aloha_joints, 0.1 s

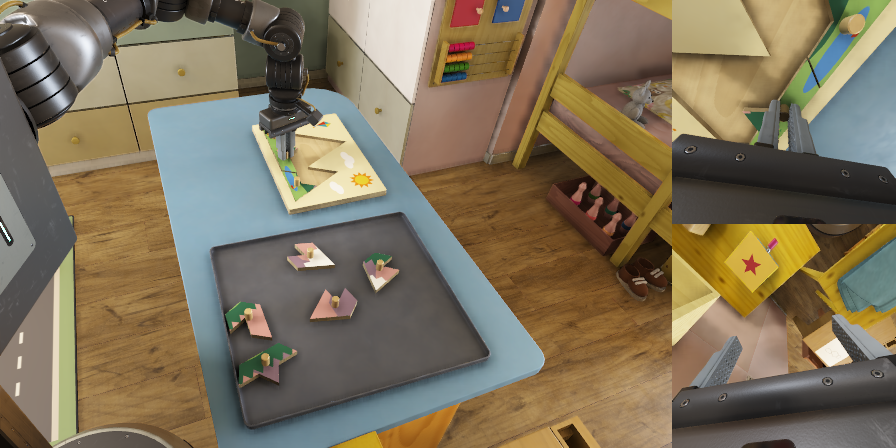R joints -13 136 20 112 -71 41 133, 416 -457 382, 0 0 -100, 0 100 0, 110. L joints 107 88 -130 85 -67 2 -138, 330 687 38, 0 0 -100, -71 -71 0, 11. Torso joints 735. Base. Camera 493 -246 731, -2 72 -70, 99 9 6
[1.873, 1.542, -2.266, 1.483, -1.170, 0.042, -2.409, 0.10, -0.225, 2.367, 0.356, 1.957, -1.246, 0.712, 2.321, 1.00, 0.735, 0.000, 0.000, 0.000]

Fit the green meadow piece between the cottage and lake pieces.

[1.868, 1.544, -2.268, 1.484, -1.163, 0.041, -2.409, 0.00, -0.225, 2.367, 0.356, 1.957, -1.246, 0.711, 2.321, 1.00, 0.735, 0.000, 0.000, 0.000]
